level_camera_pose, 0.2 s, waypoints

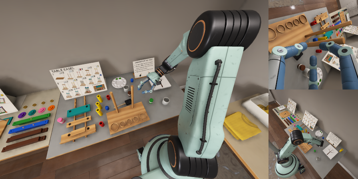R 48 497 380, -71 59 -39, -67 -39 64, 32, tips 0 -24 146, 21 12 146, -20 12 146. Base. Head -17 53. Camera 1562, 0 79 61, 100 0 0
R512624345429559461433461564032t500500500i500500500m500500500 B500500500 E500500

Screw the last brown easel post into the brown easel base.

R511618345440571462421458545032
